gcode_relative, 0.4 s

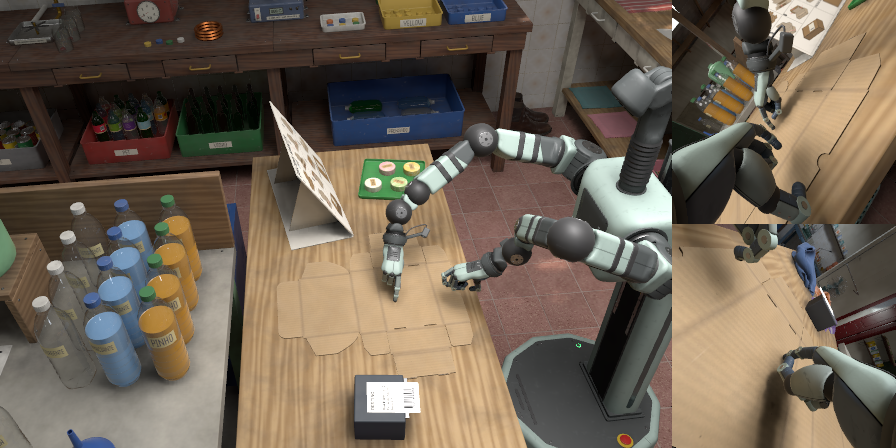R 631 -31 831, 15 1 -99, 20 98 4, 0, tips 28 65 79, 24 92 102, 5 34 54, -8 31 49. L 463 31 857, 17 -4 -98, -96 20 -18, 33, tips 13 -8 92, 13 -70 92, 5 -36 63, -9 -34 56. Base. Camera 831 1120 2069, -4 -75 -65, -99 9 -5

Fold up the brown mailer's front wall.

T2 G91 G1 X0.6 Y0.7 Z-28.2 A0.0 B0.0 C0.0 S24.6
T2 M100 (thumb) 0.1 -1.8 0.1
T2 M100 (index) 0.0 2.9 0.1
T2 M100 (middle) 0.0 0.0 -1.3
T2 M100 (ring) 0.0 0.0 -1.1
